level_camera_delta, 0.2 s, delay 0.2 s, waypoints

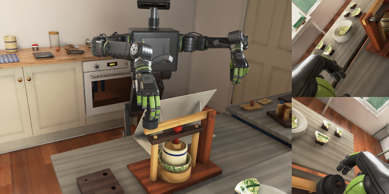R 29 389 828, 1 100 0, 24 0 -97, 57, tips 15 11 124, 24 82 125, 6 83 125, -10 41 66, -21 39 59. L 449 384 1209, -1 100 0, -5 0 100, 32, tips 15 -24 124, 24 -70 125, 7 -71 125, -10 -40 66, -21 -39 59. Base. Camera 1483, 1 37 93, 100 -3 0

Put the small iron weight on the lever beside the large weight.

R460438523501500500501t500500500i500500500m500500500r500499500l500500500 L500500500500500500501t500500500i500499500r500500498l500500500 B501500500
